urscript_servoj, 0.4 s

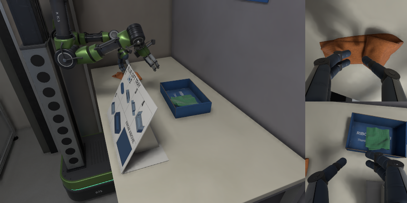R joints 15 -12 123 44 -99 66, 463 -224 201, 50 0 -87, 16 -98 9, 42, tips 0 -30 145, 12 29 147, -12 29 146. L joints -8 -21 111 35 -67 119, 354 122 63, 1 -1 -100, 48 -88 1, 25, tips 0 22 145, 12 -20 147, -12 -20 146. Torso joints 747. Base. Camera 156 -1223 625, 24 81 -53, 95 -30 -4
servoj([0.2543, -0.2137, 2.1497, 0.7660, -1.7236, 1.1560]) # right
rq_move(170) # right
set_thumb([0.000, -0.030, 0.145]) # right
set_index([0.012, 0.029, 0.147]) # right
set_middle([-0.012, 0.029, 0.146]) # right
servoj([-0.1425, -0.3744, 1.9372, 0.6064, -1.1614, 2.0783]) # left
rq_move(205) # left
set_thumb([0.000, 0.022, 0.145]) # left
set_index([0.012, -0.020, 0.147]) # left
set_middle([-0.012, -0.020, 0.146]) # left
set_torso([0.747])
set_base([0.000, 0.000, 0.0000])

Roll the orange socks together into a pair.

rq_move(168) # right
set_thumb([0.000, -0.031, 0.146]) # right
set_middle([-0.012, 0.030, 0.147]) # right
servoj([-0.0575, -0.4976, 1.9744, 0.5943, -1.0646, 2.0870]) # left
rq_move(204) # left
set_index([0.012, -0.021, 0.146]) # left
set_base([0.000, 0.000, 0.0001])
